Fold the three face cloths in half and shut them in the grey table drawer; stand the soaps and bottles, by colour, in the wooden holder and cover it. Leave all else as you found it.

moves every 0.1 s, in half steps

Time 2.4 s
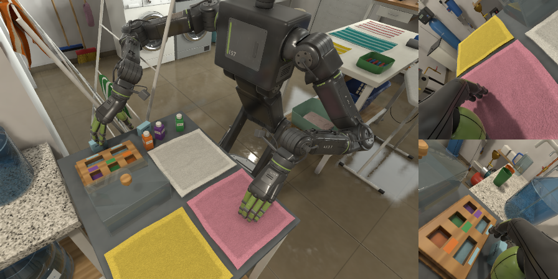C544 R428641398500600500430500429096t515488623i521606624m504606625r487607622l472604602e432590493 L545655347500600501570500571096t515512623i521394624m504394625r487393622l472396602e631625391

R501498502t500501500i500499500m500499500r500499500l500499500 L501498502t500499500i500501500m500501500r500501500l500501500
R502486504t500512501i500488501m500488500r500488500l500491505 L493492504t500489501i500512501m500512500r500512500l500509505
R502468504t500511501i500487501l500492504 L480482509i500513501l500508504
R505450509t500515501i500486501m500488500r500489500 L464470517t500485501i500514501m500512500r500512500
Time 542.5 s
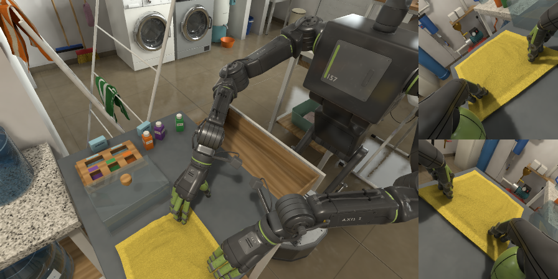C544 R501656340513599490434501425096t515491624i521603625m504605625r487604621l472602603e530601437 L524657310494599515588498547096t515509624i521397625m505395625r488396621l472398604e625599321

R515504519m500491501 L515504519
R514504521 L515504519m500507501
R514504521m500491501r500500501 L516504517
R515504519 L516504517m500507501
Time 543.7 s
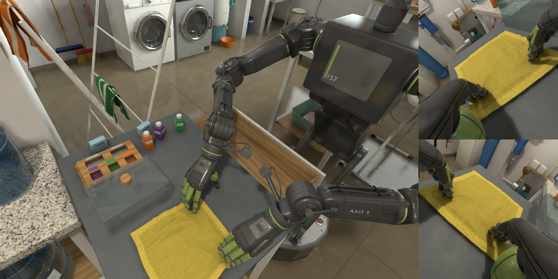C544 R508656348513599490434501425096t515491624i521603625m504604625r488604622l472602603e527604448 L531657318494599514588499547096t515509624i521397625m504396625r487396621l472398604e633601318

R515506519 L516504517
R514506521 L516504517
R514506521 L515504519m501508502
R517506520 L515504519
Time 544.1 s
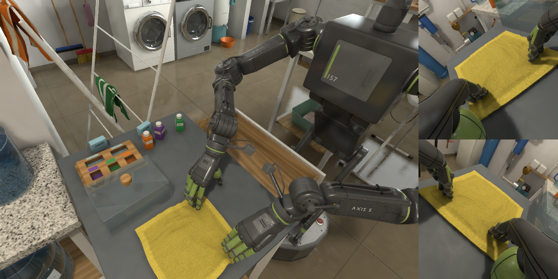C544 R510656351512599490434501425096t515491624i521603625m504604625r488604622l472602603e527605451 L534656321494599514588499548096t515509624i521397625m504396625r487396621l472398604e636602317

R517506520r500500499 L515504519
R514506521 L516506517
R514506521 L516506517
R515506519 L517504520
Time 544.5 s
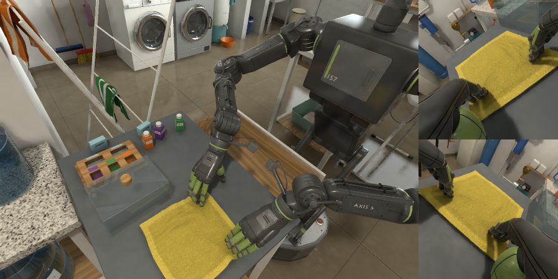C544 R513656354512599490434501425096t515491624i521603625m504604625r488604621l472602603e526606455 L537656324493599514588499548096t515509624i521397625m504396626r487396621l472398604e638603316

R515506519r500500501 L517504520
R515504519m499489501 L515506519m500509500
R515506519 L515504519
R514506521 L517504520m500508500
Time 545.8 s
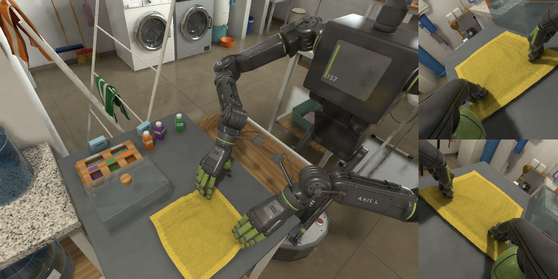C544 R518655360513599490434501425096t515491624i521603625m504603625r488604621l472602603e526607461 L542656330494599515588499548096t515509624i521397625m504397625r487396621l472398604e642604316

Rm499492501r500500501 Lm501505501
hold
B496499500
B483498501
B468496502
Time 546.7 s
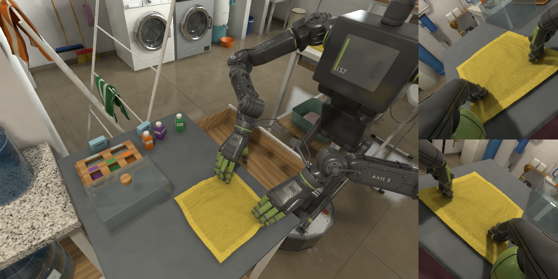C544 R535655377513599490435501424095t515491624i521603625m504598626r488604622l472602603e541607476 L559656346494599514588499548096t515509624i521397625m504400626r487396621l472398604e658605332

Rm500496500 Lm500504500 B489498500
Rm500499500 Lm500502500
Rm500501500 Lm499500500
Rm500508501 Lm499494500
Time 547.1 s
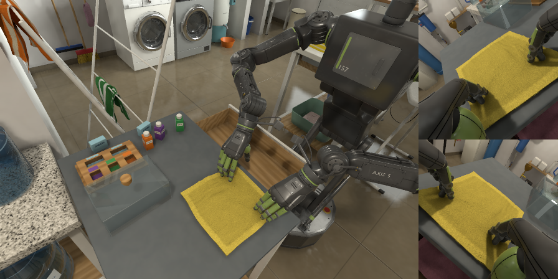C544 R536656377513599491435502424090t515491624i521603625m504587625r488603622l472602603e543607478 L559656348494599515588498548091t515509624i521397625m505410625r487397621l472398604e659604334

Rm500515501 Lm498488500r500499500
Rm500518501 Lm498485500
Rm500520500 Lm498484500
Rm500520499 Lm498484499
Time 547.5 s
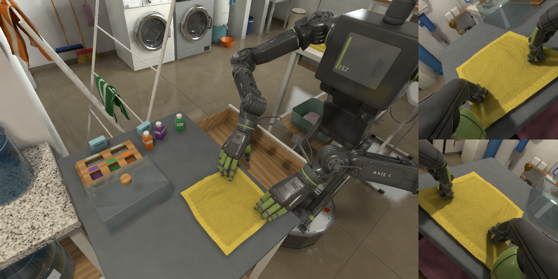C544 R536655378513599491434502424092t515491624i521603625m504593626r488604622l472602603e543607478 L560656348494599515588498548094t515510624i521397625m504405625r487396621l472398604e659604334

Rm500521498 Lm498483499
Rm500519497 Lm498484498
R500500500500500500500m499517497 L500500500500500500500m499487498
Rm499513497 Lm499488498
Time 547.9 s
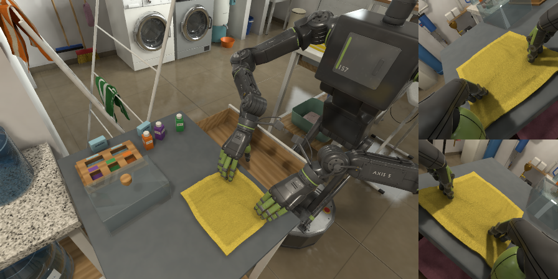C544 R536656378513599491434501424096t515491624i521603625m504609625r488604622l472602603e543607478 L560656348494599515588498548096t515510624i521397625m503393625r488396621l472398604e660604334

R500498500m499507498
Rm499501500 Lm500497500
Rm500499500 Lm500498500
Rm500497501 Lm500501500
R501498503m500495501 Lm501503500r500501501
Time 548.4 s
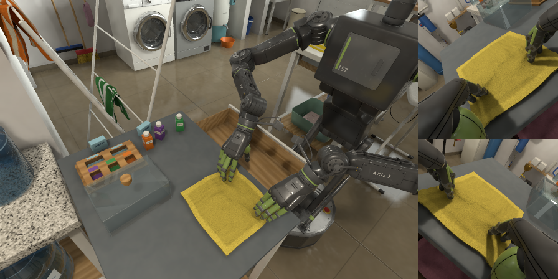C544 R536656378513599491434501424096t515491624i521603625m504613624r488604622l472602603e543607478 L560657348494599515588498548096t515509624i521397625m503389624r488396621l472398604e660604334

R504500506m500493501r499499500 L502500505m501504501
R504502509m500493501 L504500511m501505501
R506502514m500493501 L505500516m500506501
R507502517m500493501 L506502519m500507501
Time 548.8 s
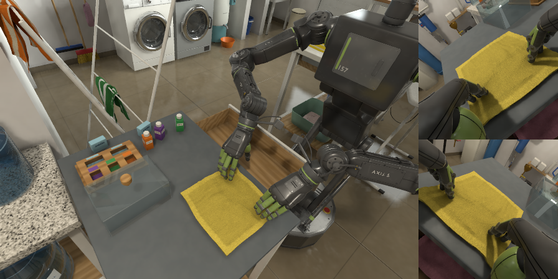C544 R536656379513599490435501424096t515491624i521603625m504608624r487604621l472602603e542608480 L560657349494599514588499548096t515509624i521397625m504391624r487395622l472398604e660605334

R507502517m500492501 L506500519m500507501r500502500
R505504516m499492502 L506500519m501507501
R505504516m499492502r500498501 L506502519m501507501
R506504519m499492502 L506502519
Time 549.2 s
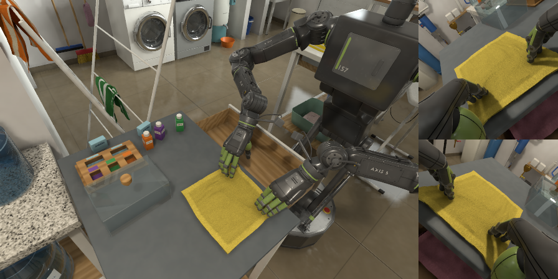C544 R537656382512599490435500424096t515491624i521603625m505607625r487605621l472602603e542608482 L561657352493599514588499548096t515509624i521397625m503395625r487396622l472398604e660606334

R505504521m499491501 L506500519r500501500
R506504519m499491501 L506500519m501506502
R506504519m498491501 L506500519m501506502
R506506519m498491501 L506502519
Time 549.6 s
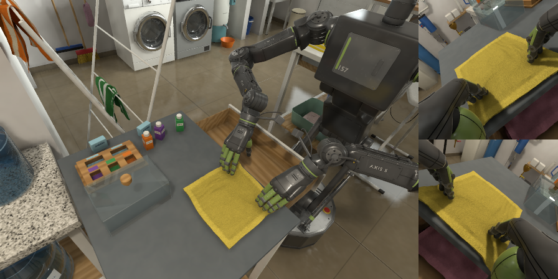C544 R538656384512599490435500424096t515491624i521603625m505604625r487604622l472602603e542608486 L562656355493599514588499548096t515509624i521397625m503396626r487397622l472398604e660606334

R506506519 L505502521
R505504521r501498500 L507500521m502506501r500499500
R505504521 L507500521
R505506521 L506502519m502506500
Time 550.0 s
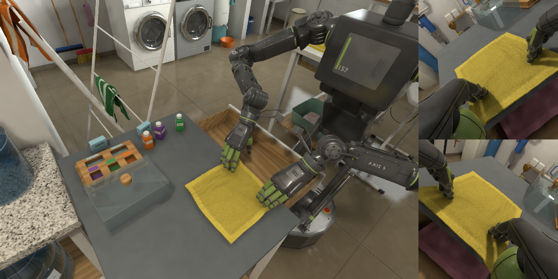C544 R539656388512599490435500424096t515491624i521603625m504603625r488603622l472602603e542608489 L563656358493599514588499548096t515509624i521397625m504397626r487396622l472398604e660607335

R506506519r500499500 L506502519m501506500
R506506519m498492501 L506500519
R506506519 L506500519
R505506521 L506500519
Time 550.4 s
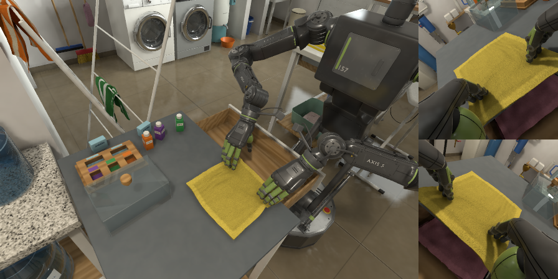C544 R540656390512599489435500424096t515491624i521603625m504603625r488603622l472602603e542608491 L564656361493599514588499548096t515509624i521397625m504398625r487396622l472398604e660608335

R507506521r499500500 L504500518m500504500
R507506521 L504500518
R505506521m499492502 L505500521m500503501
R505506521 L505500521
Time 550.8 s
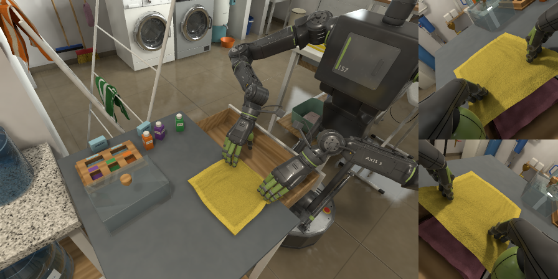C544 R541656394512599489435500424096t515491624i521603625m504604625r487603621l472602603e542608494 L565656365494599514588499548096t515509624i521397625m504398625r487396622l472398604e660609336

R506506519 L506500519m501502501
R506506519 L506500519
R505506521m499490501r501500500 L506500519
R505506521 L504500518
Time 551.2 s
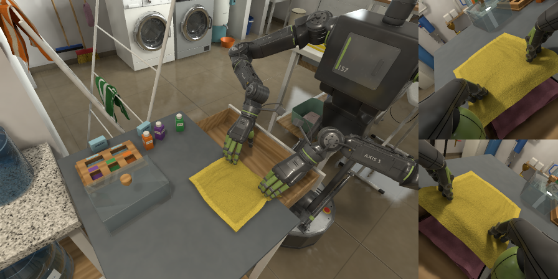C544 R541656397512599489435500424096t515491624i521603625m504605626r487604621l472602603e543608497 L566656368493599514588499548096t515509624i521397625m504397625r487396622l472398604e660609336

R505506516m498489501 L504500515m501503500
R505506512
L501500507
Lm501502501
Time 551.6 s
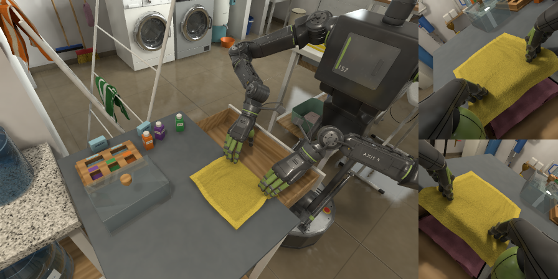C544 R542656398512599489435500424096t515491624i521603625m504604626r488604621l472602603e543607499 L566656369494599514588499548096t515509624i521397625m504397625r487396622l472398604e660610337

hold
Rm499490500
L501500503
Rm499490500
Rm499491501
Rm499492501r499500500
hold
R502504505503502499500t500507500i500494500m500497500r500489500l501492504 L500500500499500502500t500492501i500511501m500511500r500511500l500508504
R501502503498502504500m500498500r500489500 L499498497496502504500
R500500500494502508500t500507500i500495500m500499500r500494500l500496502 L498496495493502510500i500504500l500504502
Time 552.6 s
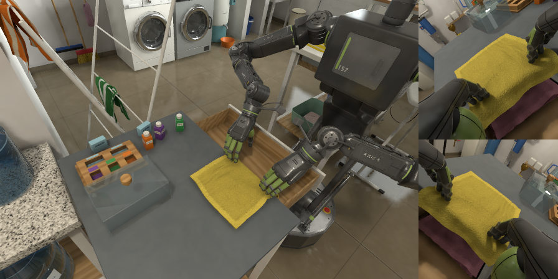C544 R542656398511599489435498424088t515496624i521598625m504601625r488596621l473597606e543608499 L566656368492599513588501548084t515504625i521406626m504403626r487404622l472404606e660610337

R498496499489502512500t500505500i500495500r500497500l500498501 L498494490487500516500t500496500i500501499m500504500l500502501
R499492497487502518500t500507501m500497501r500497500l500498501 L501494489486500520500t500497501i500499500m500500499r500504500l500503501
R504492497486502520500t500517501i500491501m500493501l500497501 L504496493483500521500t501485501i500508501m500503500r500504500l500504502
R505498498486500520500t500501500i500499500m500495500r500499500l500499500 L504498497483500521500t500497500i500501500m500501500r500504500l500504501
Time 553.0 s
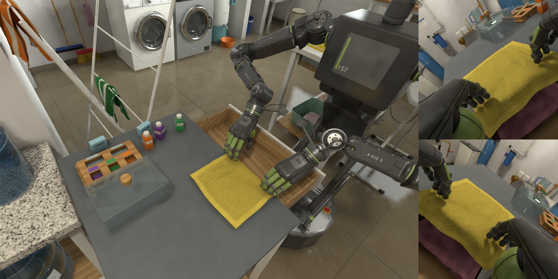C544 R541655397500598481434486426079t515502624i521593625m504599625r488593621l472594607e545611502 L565656366481598504587515547078t515500625i521406626m504407625r487408622l472407608e664613337

R506502501486500520500m500496500 L505500503482500518500t500487500i500506500m500504500
R509504505486500522500m500497499 L506502505482500518500t500507499i500498499m500499500r500497500l500497499
R510506507486500522500m500498500l500499501 L508504506482502518500t500506499
R510508507486500522500 L510508507482502518500
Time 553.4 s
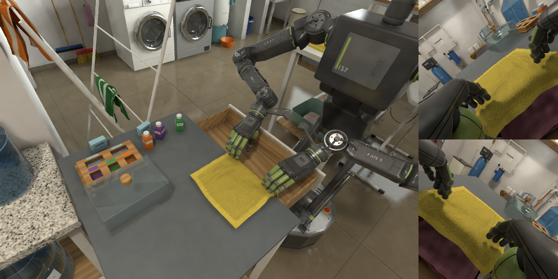C544 R542656397483594470439466429076t515502624i521592625m504593625r488592621l472594607e549616505 L566656366465593490583535543071t515495625i521409626m504409625r487408622l473408608e668618339

R510508507486500522500t500499500l500499501 L510510507482500518500e516520513
R509510505486500520500l500501500 L508510506484500519500m500499500
R505514503484500519500 L504510504483500520500
R502516501483500520500e523524512 L502516501485500521500
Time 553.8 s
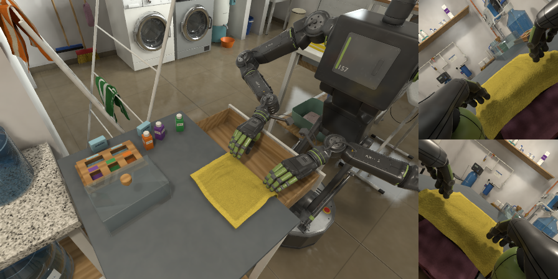C544 R542659398469586460445449433077t515501624i521593625m504593625r488592621l472593608e555621509 L567658367453585478577552537076t515499624i521408625m504408625r487407622l472406607e672622343

R496520498482500518500 L497520496486500522500
R490522493480500517500 L491522491488500523500
R488520489480500517500 L488520489488500523500
R486514488485500512500 L487514487492500516500
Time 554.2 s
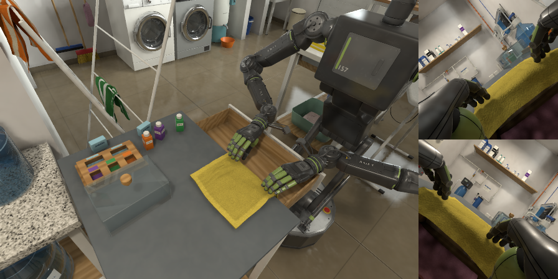C544 R540663397460577450452436440077t515501624i521593625m504593625r488592621l472594608e561627510 L565662366441576472568566533076t515499624i521408625m504408625r487407622l472406607e675628347

R482506487 L485506486495500509500
R481502484 L481500484
R478500482 L478500482e480492495
R480500483 L480500483
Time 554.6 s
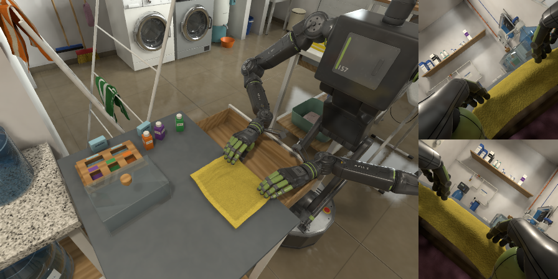C544 R536664393457572446455431444077t515501624i521593625m504593625r488592621l472594608e561629507 L560664361436571470564571531076t515499624i521408625m504408625r487407622l472406607e672628348

R484500487 L484498487
R490500493 L490496493
Ri500499500
R500498500
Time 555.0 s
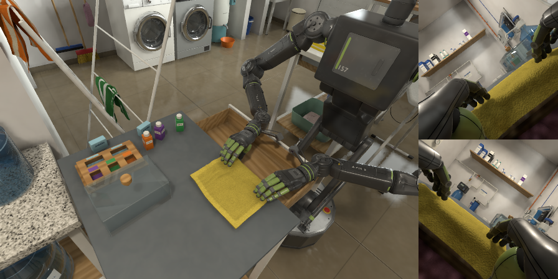C544 R533665391457572446455431444077t515501624i521593625m504593625r488592621l472594608e561629505 L557664359436571470564570531076t515499624i521408625m504408625r487407622l472406607e670628348

R500498500500500500500m500499500
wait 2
Rm499500500
hold
L503498499
L501500498
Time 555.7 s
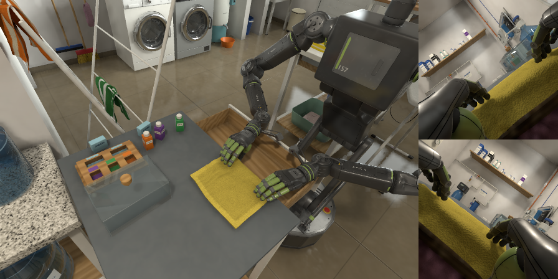C544 R533664391457572446455431444076t515501624i521592625m504592625r488592621l472594608e561629505 L557664360436571470564570531076t515499624i521408625m504408625r487407622l472406607e671628348

L501500498
hold
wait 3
R500498500
R498496499m500500501 L500496500
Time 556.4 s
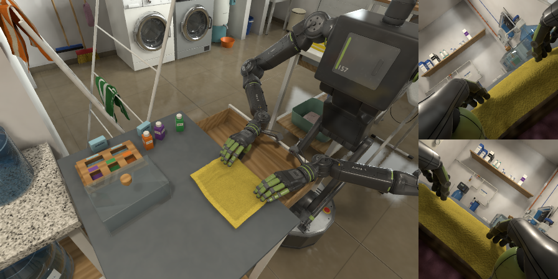C544 R533664391457572446455431444076t515501624i521592625m504592625r488592621l472594608e560629505 L557664359436571470564570531076t515499624i521408625m504408625r487407622l472406607e671628348

R496494496 L500494500
R492492494 L500494500
R493492492m501500500
R495492493 L502496501
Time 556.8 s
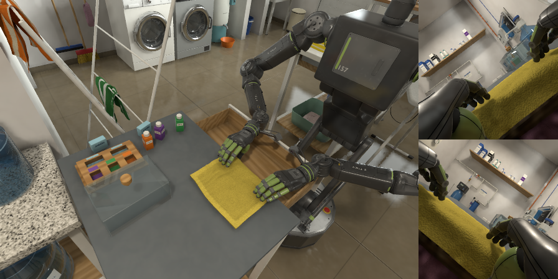C544 R531663389457572446455431444076t515501624i521592625m504592626r488592621l472594608e560629504 L557664359436571470564570531076t515499624i521408625m504408625r487407622l472406607e670628347

R499490497m500500499 L504492502
R504488502 L505488503
R506488505 L507486504
R508488506 L508486506
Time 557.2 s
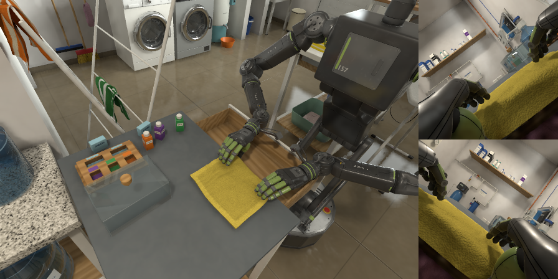C544 R531662389457572446455431444076t515501624i521592625m504592625r488592621l472594608e559628504 L558662359436571470564570531076t515499624i521408625m504408625r487407622l472406607e671627347

R508488506 L508488506
R508488506 L506488505
R509486505e494492504 L506488505
R507486504e492492503 L507488504
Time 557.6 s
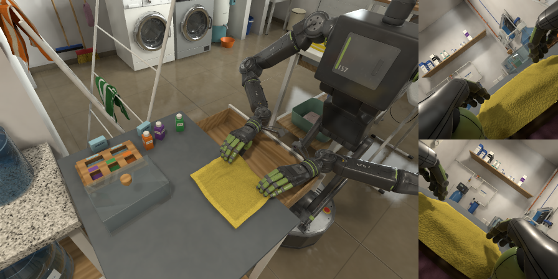C544 R533659390457572446455431444076t515501624i521592625m504592625r488592621l472594608e559627506 L559659361436571470564571531076t515499624i521408625m504408625r487407622l472406607e672627346

R506486505e496494504 L507488504
R506488505e498496504 L506486505
R506488505e498496504 L506486505
R507486504e496496503 L506488505
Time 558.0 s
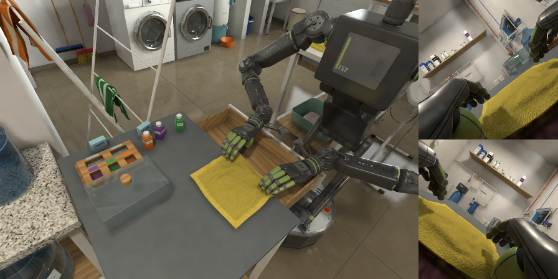C544 R534657392457572446455431444076t515501624i521592625m504592625r488592621l472594608e558626507 L560657361436571470564570531076t515499624i521408625m504408625r487407622l472406607e673626346

R507486504 L506486505
R505486503 L505486503
R504486502 L504486502
R502486501 L502486501
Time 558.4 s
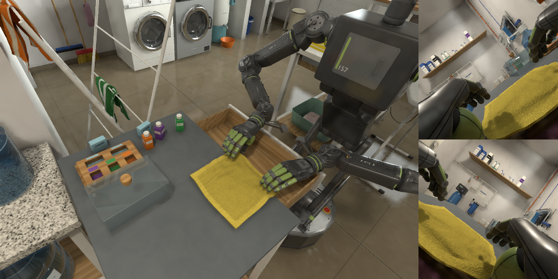C544 R535654392457572446455431444076t515501624i521592625m504592625r488592621l472594608e557625507 L561654362436571470564570531076t515499624i521408625m504408625r487407622l472406607e673626345

R501486503 L500486500
R504484502 L501486498
R504488502 L502488501
R502490501 L502490501
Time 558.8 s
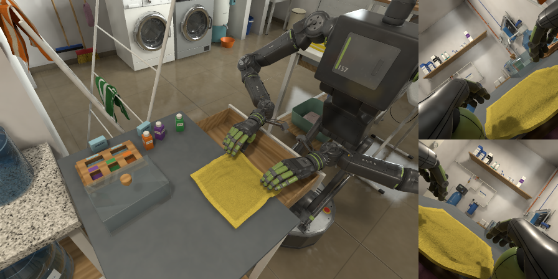C544 R535652392457572446455431444076t515501624i521592625m504592625r488592621l472594608e557624508 L561652362436571470564570531076t515499624i521408625m504408625r487407622l472406607e673625344

L502494501
hold
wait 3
R501500498
hold
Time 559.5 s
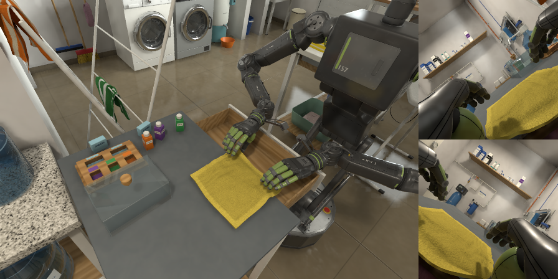C544 R535652392457572446455431444076t515501624i521592625m504592625r488592621l472594608e556624508 L561652362436571470564570531076t515499624i521408625m504408625r487407622l472406607e673625344

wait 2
R504498502t500506500i500495500m500495500r500494500l500497501 L504498502t500495500i500505500m500505500r500505500l500504502
R504500504 L505500503
R504502504i500495500m500495500l500491501 L505502503t500495500m500505500r500505500
R504502504t500505500i500495500m500495500r500495500 L505502503t500495500i500505500m500505500r500505500l500506501
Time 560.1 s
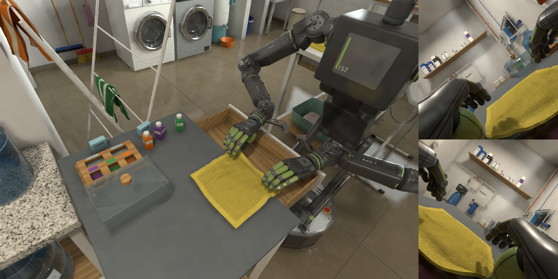C544 R535652392457572446455431444066t515506624i521587625m504588625r488587621l472590609e557624508 L561652362436571470564570531067t515494624i521413625m504412625r487412622l472409609e674625345

R503502504t500505500i500495500m500495500r500495500l500493500 L505502503t500495500i500505500m500505500r500505500l500506500
R503502504t500505500i500495500m500495500r500495500l500494500 L505502503t500495500i500505500m500505500r500505500l500505500e500496496
R504502504t500505500i500495500m500495500r500495500l500493500 L505502503t500496500i500505500m500505500r500505500l500504500
R505502503t500504500i500495500m500495500r500495500l500494500 L506502501t500496500i500505500m500505500r500505500l500505500
